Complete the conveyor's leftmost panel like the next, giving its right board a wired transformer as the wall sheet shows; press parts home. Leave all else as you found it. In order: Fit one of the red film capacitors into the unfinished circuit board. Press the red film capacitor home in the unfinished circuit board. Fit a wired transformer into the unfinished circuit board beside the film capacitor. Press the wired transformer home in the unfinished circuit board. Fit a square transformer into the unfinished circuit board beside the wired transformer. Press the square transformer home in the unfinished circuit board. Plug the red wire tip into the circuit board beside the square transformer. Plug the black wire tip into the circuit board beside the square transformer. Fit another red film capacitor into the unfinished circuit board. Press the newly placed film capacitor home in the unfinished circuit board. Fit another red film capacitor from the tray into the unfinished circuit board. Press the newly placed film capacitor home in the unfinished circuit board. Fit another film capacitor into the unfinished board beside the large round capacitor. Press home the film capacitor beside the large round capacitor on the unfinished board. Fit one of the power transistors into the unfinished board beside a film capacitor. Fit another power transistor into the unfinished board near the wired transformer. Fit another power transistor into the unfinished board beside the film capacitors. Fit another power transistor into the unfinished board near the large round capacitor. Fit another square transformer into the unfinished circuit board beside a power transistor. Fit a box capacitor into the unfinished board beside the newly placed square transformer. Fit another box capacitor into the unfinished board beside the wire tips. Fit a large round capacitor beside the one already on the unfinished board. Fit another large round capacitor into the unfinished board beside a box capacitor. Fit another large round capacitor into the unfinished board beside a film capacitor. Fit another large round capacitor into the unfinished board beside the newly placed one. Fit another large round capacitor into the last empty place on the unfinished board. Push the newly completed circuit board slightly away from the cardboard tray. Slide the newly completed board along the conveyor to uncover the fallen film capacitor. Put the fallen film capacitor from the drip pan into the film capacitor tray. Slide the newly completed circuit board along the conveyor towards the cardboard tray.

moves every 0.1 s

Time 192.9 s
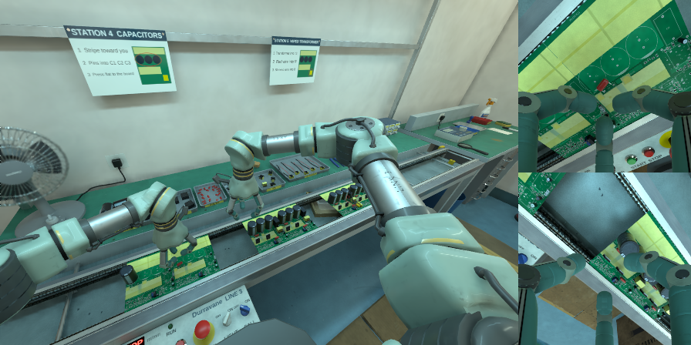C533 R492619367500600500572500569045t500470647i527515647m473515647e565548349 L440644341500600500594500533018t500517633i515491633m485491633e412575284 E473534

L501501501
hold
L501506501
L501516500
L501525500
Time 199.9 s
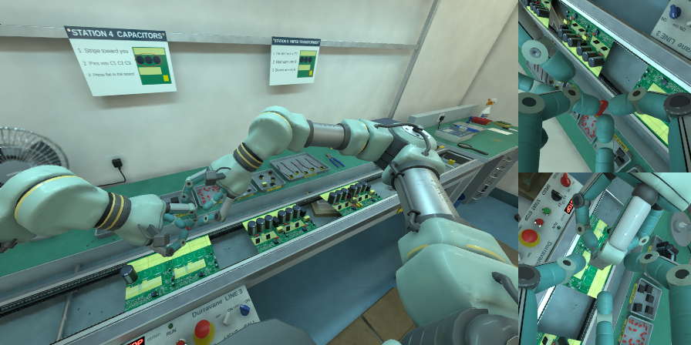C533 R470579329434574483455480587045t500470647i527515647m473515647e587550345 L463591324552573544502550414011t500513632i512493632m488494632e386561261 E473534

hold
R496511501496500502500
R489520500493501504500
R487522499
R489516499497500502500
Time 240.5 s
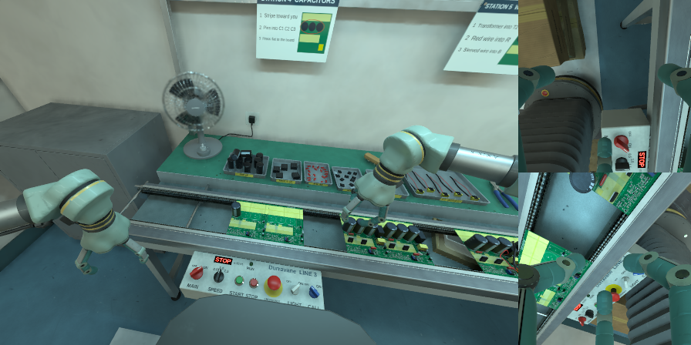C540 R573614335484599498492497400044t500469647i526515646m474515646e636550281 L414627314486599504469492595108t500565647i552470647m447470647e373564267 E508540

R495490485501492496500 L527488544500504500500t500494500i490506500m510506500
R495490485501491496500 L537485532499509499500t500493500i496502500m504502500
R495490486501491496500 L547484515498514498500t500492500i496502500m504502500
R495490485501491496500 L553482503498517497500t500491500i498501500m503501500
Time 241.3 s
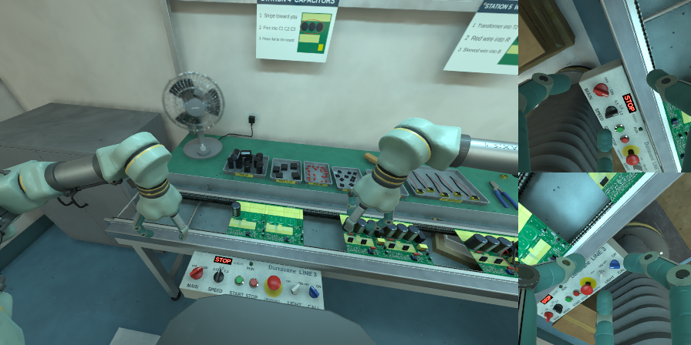C540 R568605324495600499514500401045t500469647i526515646m474515646e635540280 L446614324492600504505496600082t500553647i540476646m459476646e392565298 E508540

R496491486501491496500 L556481495498519497500t500496500m497498500
R496491487501492497500 L551482496498518497500
R497493489500494498500 L542486496499514497500i501500500
R498495492500496498500 L529491498499509498500
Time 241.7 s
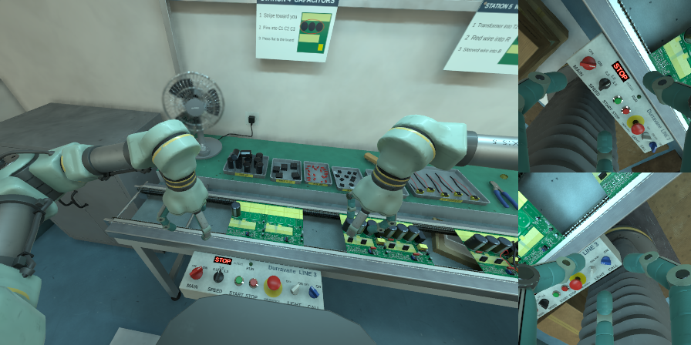C540 R566602320499600500524500403045t500469647i526515646m474515646e634536280 L463607323496600504525497597085t500551647i543475647m456475646e405562310 E508540

L516496498499505499500
hold
L503501499
L503501500500500499500
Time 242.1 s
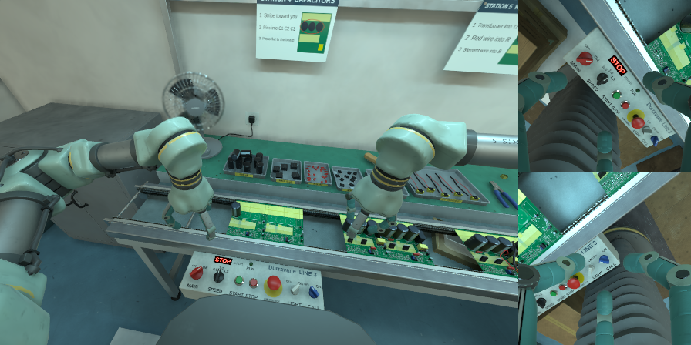C540 R565602319500600500525500403045t500469647i526515646m474515646e634536280 L465606322497600503528498596085t500551647i543475647m456475646e409561312 E508540

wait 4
R503500500
hold
hold
R503501500
hold
hold
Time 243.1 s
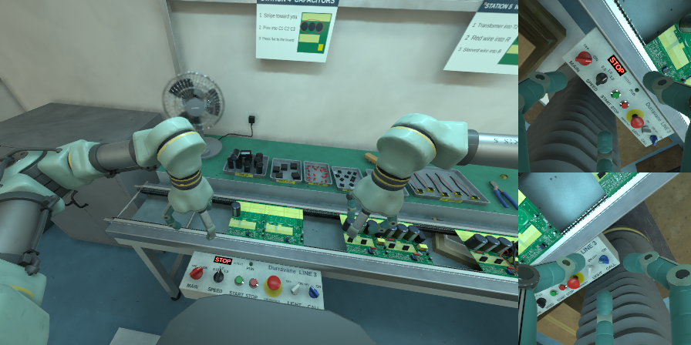C540 R566601319500600500525500403045t500469647i526515646m474515646e634536280 L465606323497600503528497596085t500551647i543475647m456475646e408562312 E508540

L498501505498509499500t500503500i503498500m497498500
L495502509496516498500t500512500i511494500m490494500
L495501509496515498500t500520500i518490500m483490500
Lt500524500i522487500m478487500
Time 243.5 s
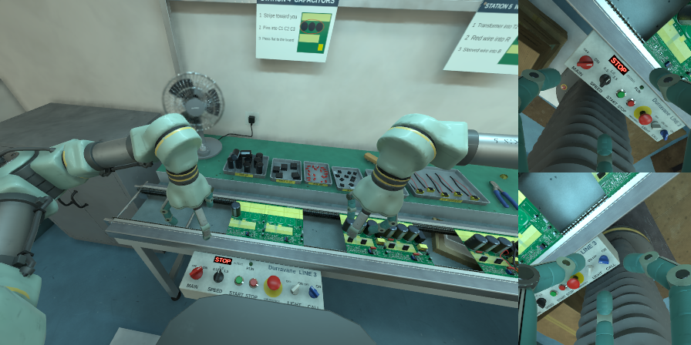C540 R566601319500600500525500403045t500469647i526515646m474515646e634536280 L463607325499600500541500591104t500561647i552470647m448470647e406561310 E508540

Lt500521500i519489500m481489500
L503501499t500513499i512493499
hold
hold
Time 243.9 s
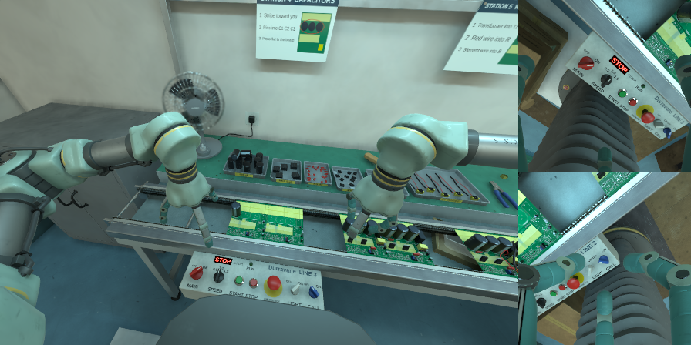C540 R566601319500600500525500403045t500469647i526515646m474515646e634536280 L463606325500600500543500590142t500582647i571459647m429459647e405561310 E508540

hold
B500499497
B500495488
B500490474
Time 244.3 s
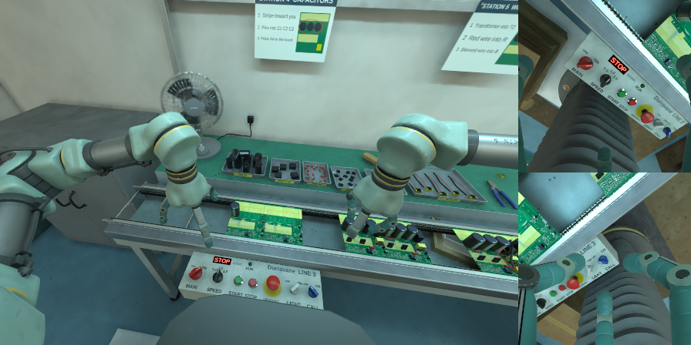C540 R566601319500600500525500403045t500469647i526515646m474515646e635536280 L463607325500600500543500590142t500582646i571459646m429459647e406561310 E508540

B500485461
B501480449
B501475439
B500472431
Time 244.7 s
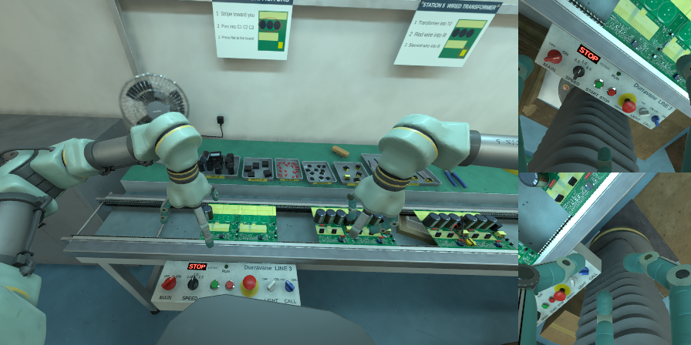C540 R567601319500600500525500403045t500469647i526515646m474515646e638536276 L464606325500600500543500590142t500582646i571459646m429459647e411561313 E508540

B499471426
B499470423
B499470423
B499471425
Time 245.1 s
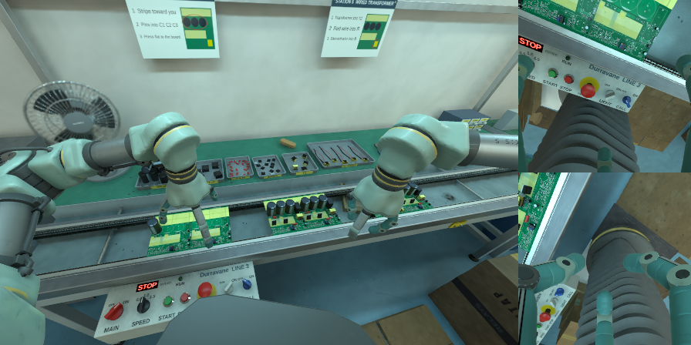C540 R566601319500600500525500403045t500469647i526515646m474515646e634535280 L463606325500600500543500590142t500582646i571459646m429459647e405561310 E508540

B500473430
B501473434
B502474443
B501482458
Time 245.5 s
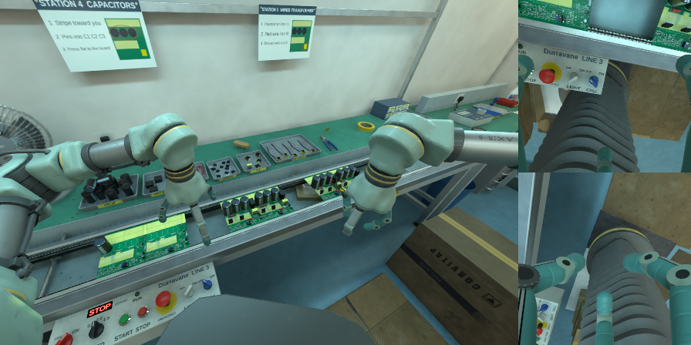C539 R562602325499600501525501403045t500469647i526515646m474515646e625537293 L459606331499600501543499590142t500582646i571459646m429459647e398563318 E508540

B501490473
B500497487
B502502492
B507506484
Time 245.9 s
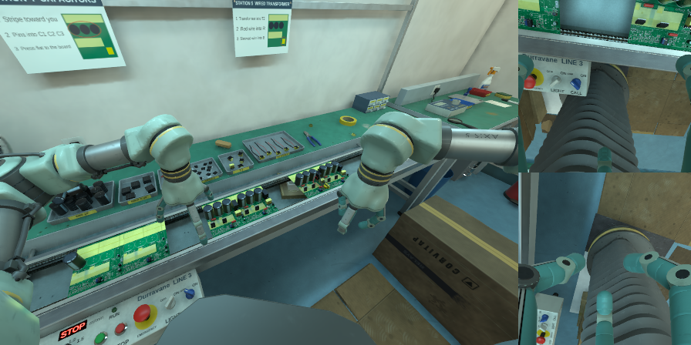C540 R559603323500600500525500403045t500469647i526515646m474515646e622536289 L457608330500600499543501590142t500582646i571459646m429459647e395563311 E508540

B515507468
B523509453
B530509441
B535510433
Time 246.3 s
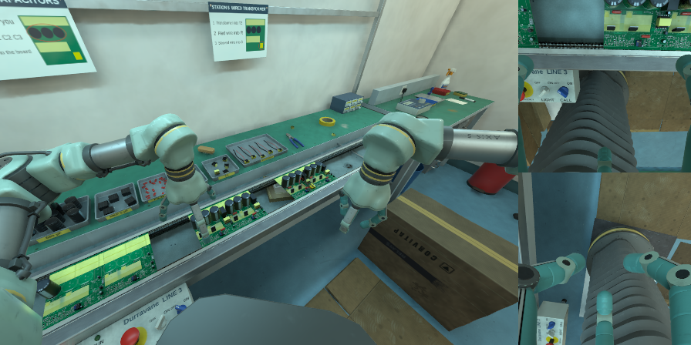C539 R562602326500600500525500403045t500469647i526515646m474515646e626537293 L460608332500600500543500590142t500582646i571459646m429459647e400564317 E508540

B538510428
B538510427
B536510429
B532509435
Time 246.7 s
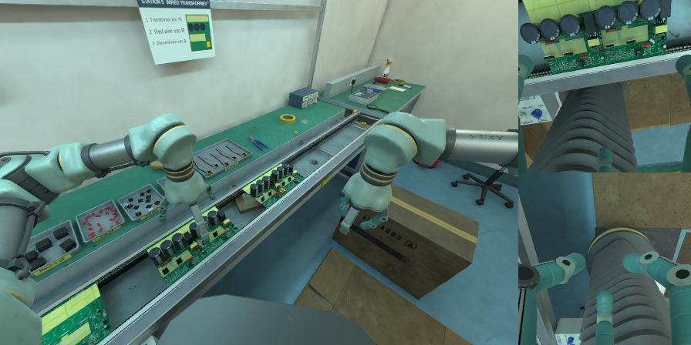C540 R562603324500600500525500403045t500469647i526515646m474515646e626537290 L459608330500600500543500590142t500582646i571459646m429459647e399563314 E508540

B527508445
B520505458
B512502472
B504499488
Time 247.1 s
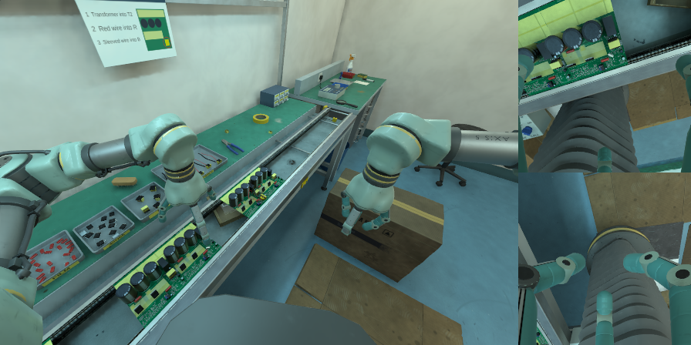C540 R564602321500600499525499403045t500469647i526515646m474515646e630536283 L461608328500600499543501590142t500582646i571459646m429459647e403562309 E508540

hold
hold
hold
hold
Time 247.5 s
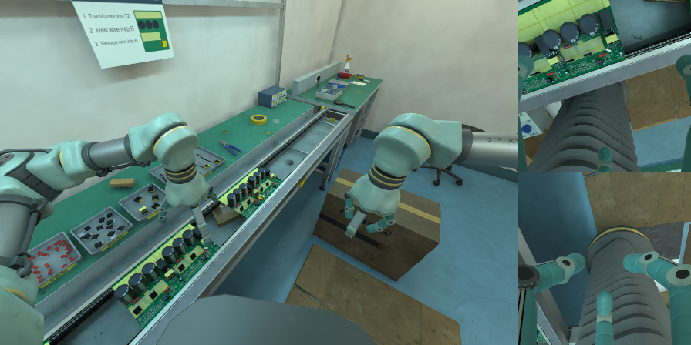C540 R564601321500600501525501403045t500469647i526515646m474515646e631536285 L462606327500600501543500590142t500582646i571459646m429459647e402562313 E508540

hold
hold
hold
hold
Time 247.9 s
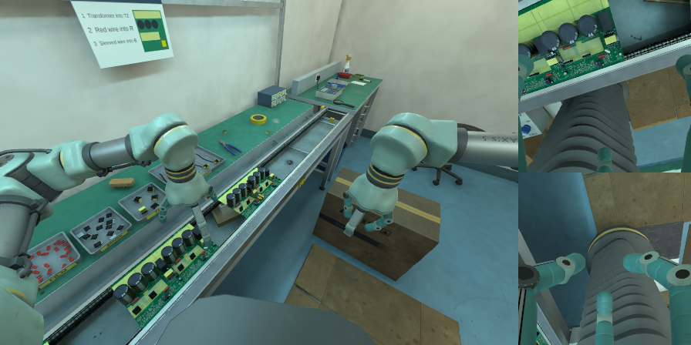C540 R564602322500600500525500403045t500469647i526515646m474515646e630536285 L461607328500600500543500590142t500582646i571459646m429459647e402562312 E508540

hold
hold
hold
R502502500 L481504499500495500500
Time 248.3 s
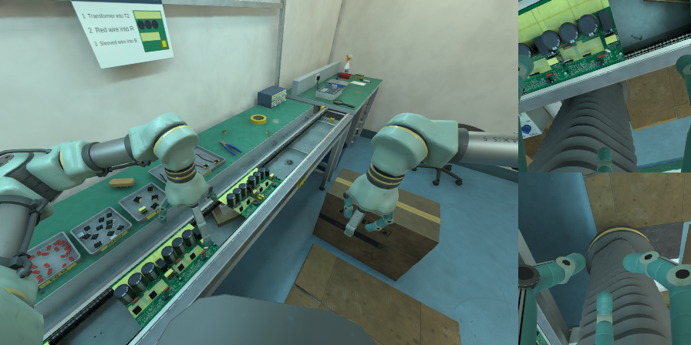C540 R564602321500600500525500403045t500469647i526515646m474515646e630536285 L461607328500600500543500590142t500582646i571459646m429459647e402562312 E508540

L460507497500489500500
L445510496500485500500
L443511496500485500500
L444511497500485501500
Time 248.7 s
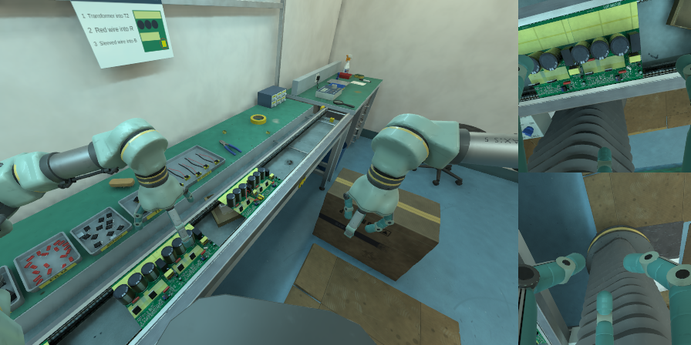C540 R564602321500600500525500403045t500469647i526515646m474515646e631536285 L444610326500600500528500596142t500582646i571459646m429459647e388563299 E508540

L445510497500485501500
L446510497499485501500
L446510497500485500500
L445510497500485500500
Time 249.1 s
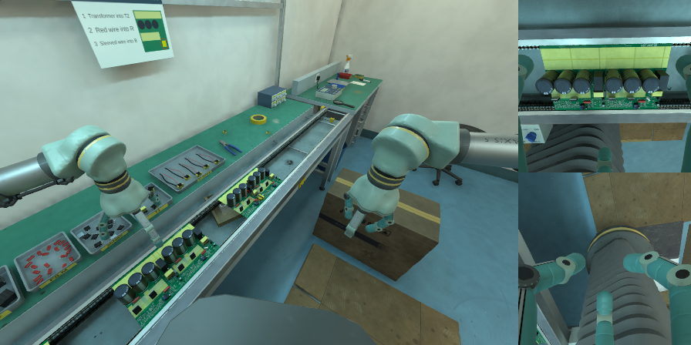C540 R564602321500600500525500403045t500469647i526515646m474515646e631536285 L423613324500600500509500600142t500582646i571459646m429459647e376562281 E508540

L444510497500484501500
L445510497499484501500
L446510497499485501500
L446510497500485500500
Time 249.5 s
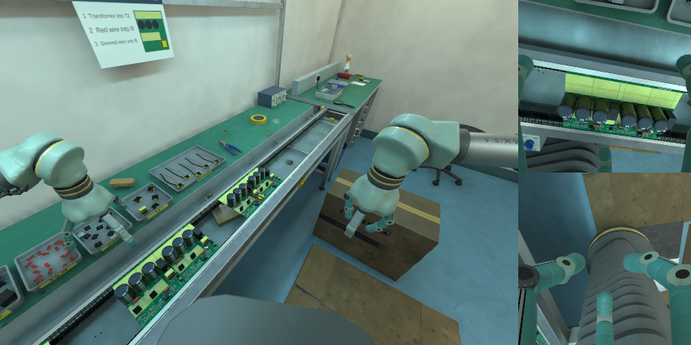C540 R564602321500600500525500403045t500469647i526515646m474515646e631536285 L401616323499600500489500599142t500582646i571459646m429459647e370559266 E508540

L445510497500485500500
L445510497500485501500
L445510497500485501500
L446510497500485501500
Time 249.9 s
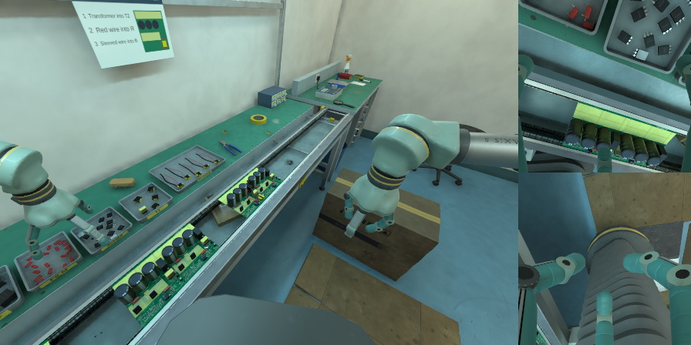C540 R564602321500600500525500403045t500469647i526515646m474515646e631536285 L380620321499600500470499595142t500582646i571459646m429459647e367555255 E508540

L446510497500485500500
L447510497500485500500
L446510497500485500500
L447510497500485501500
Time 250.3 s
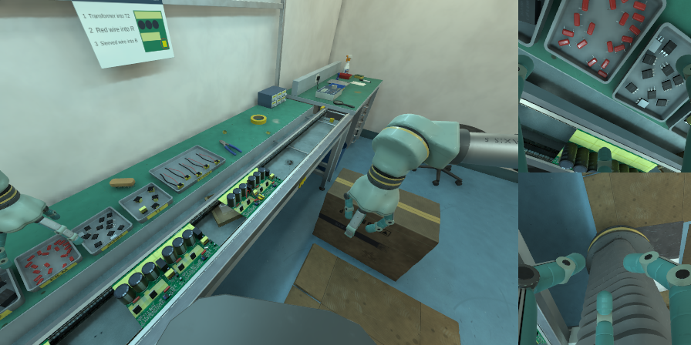C540 R565602321500600500525500403045t500469647i526515646m474515646e631536285 L359623320499600500452500587142t500582646i571459646m429459647e367554250 E508540

L448509497500486501500
L457508497499488501500
L469506498499491500500
L485504499
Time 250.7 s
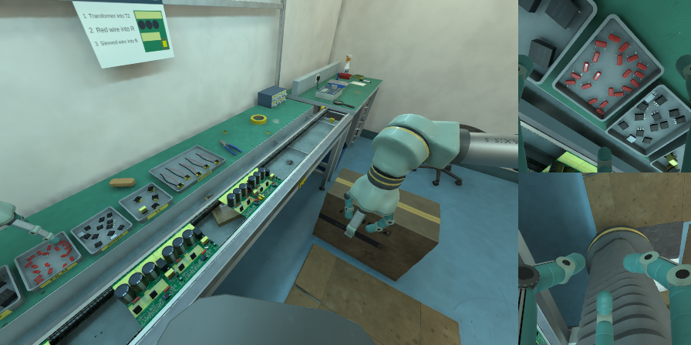C540 R565602321500600500525500403045t500469647i526515646m474515646e631536285 L341626318499600500438500579142t500582646i571459646m429459647e367554252 E508540

L497502500500498500500
hold
hold
hold
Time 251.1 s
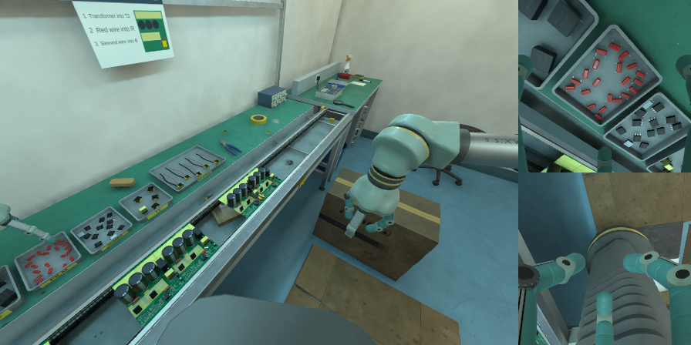C540 R565602321500600500525500403045t500469647i526515646m474515646e631536285 L339627318499600500437499577142t500582646i571459646m429459647e367554252 E508540

L493511488497493508500
L483522476495486515500
L477529468494483520500
L480529471495485518500
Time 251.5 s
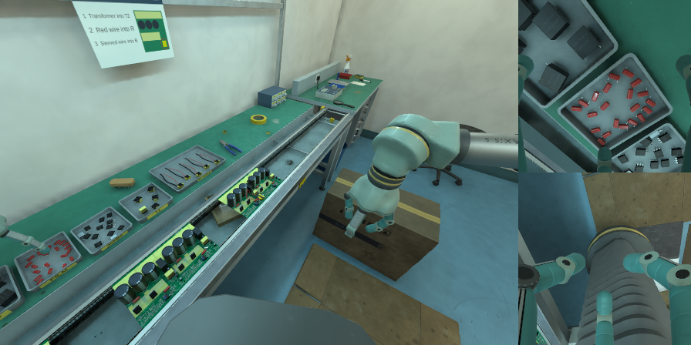C540 R565602321500600500525500403045t500469647i526515646m474515646e631536285 L333633311484599494427492568142t500582646i571459646m429459647e367553249 E508540

L488526481496490512500
L497522492
L503517499
L504514500
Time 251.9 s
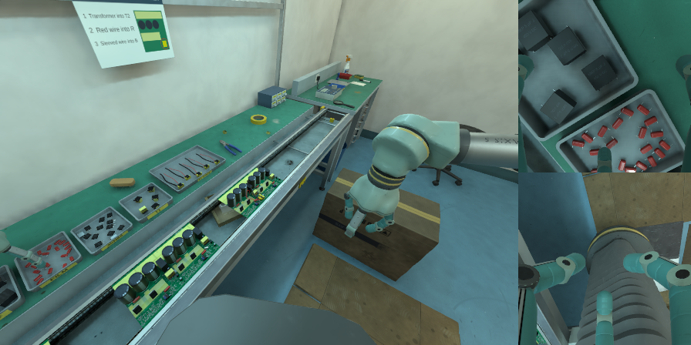C540 R565602321500600500525500403045t500469647i526515646m474515646e631536285 L329641306474596489423486562142t500582646i571459646m429459647e367554250 E508540

L504510500
L505508500
L505505500
hold
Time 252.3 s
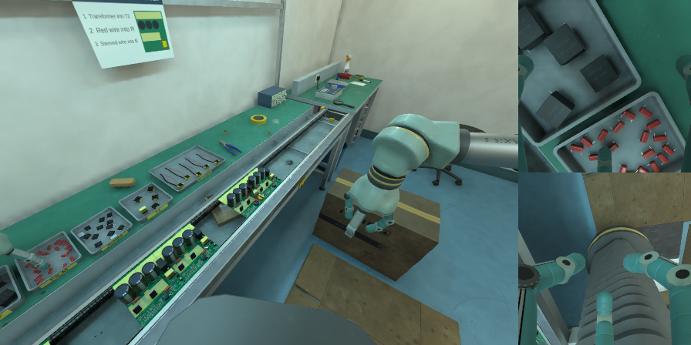C540 R565602321500600500525500403045t500469647i526515646m474515646e631536285 L328643306475596490423486562142t500582646i571459646m429459647e367554251 E508540

L503505502
L503504504
L503504505
L503504505
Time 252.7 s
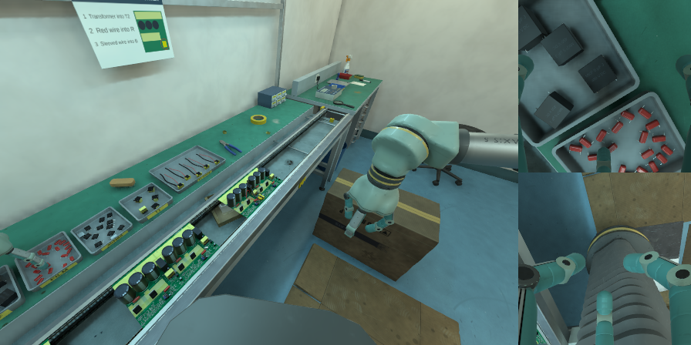C540 R564602321500600500525500403045t500469647i526515646m474515646e631536285 L328643306476597490423487562142t500582646i571459646m430457647e367555251 E508540

L502504506
L501504507m500502500
L500504508
L500503508m502503501
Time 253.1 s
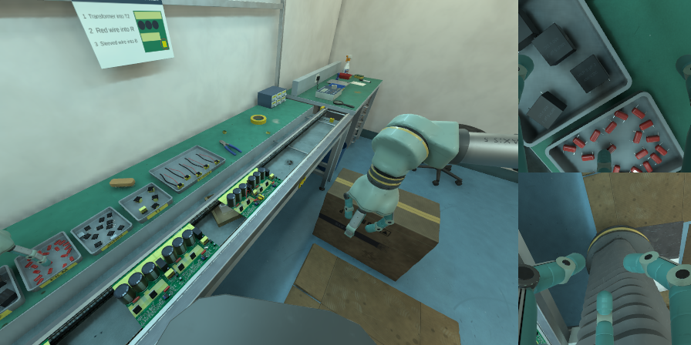C540 R564602321500600500525500403045t500469647i526515646m474515646e631536285 L327643308476597490423487562142t500582646i571459646m426457645e367556253 E508540

L502503506
Lm504503502
Lm504503502
Lm504504502
Lm505504502
L503503501m505504503
L503503501m505504503
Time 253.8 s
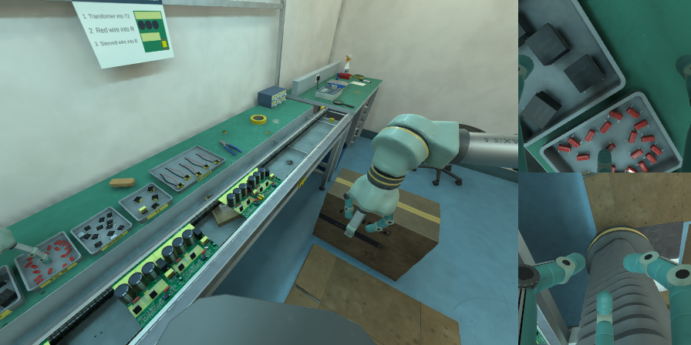C540 R564602321500600500525500403045t500469647i526515646m474515646e631536285 L326643310476597490423487562142t500582646i571459646m427458645e367557254 E508540

Lm506504503
L503501501m506505503
L503500501m506505503
L503498501m506504503
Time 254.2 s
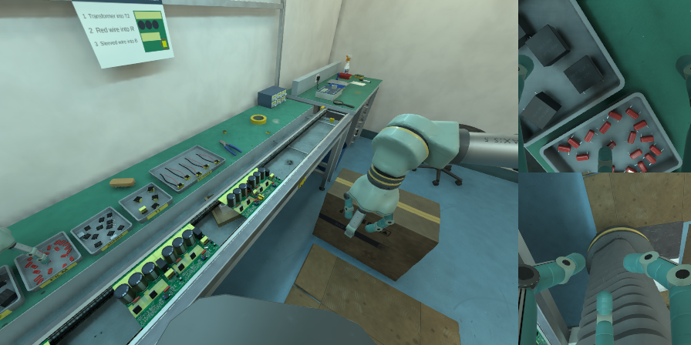C540 R564602321500600500525500403045t500469647i526515646m474515646e631536285 L326643310476596490423487562142t500582646i571459646m430461647e367557254 E508540

L504497501
L504496501
L505495501t500495500i496502500m502500499
L505493500t500487500i489506500m506503498
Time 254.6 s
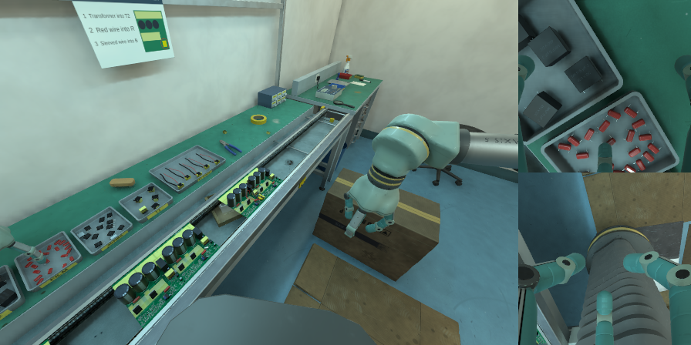C540 R565602321500600500525500403045t500469647i526515646m474515646e631536285 L326641310475596490423486562140t500579646i569460647m435463649e367557254 E508540

L505490500i489506500m506503498
L505488501500499500500t500489500i490506500m507503498
L506487502500498499500t500493500i490506500m508504499
L507492503501495498500t500494500i490506500m509505499
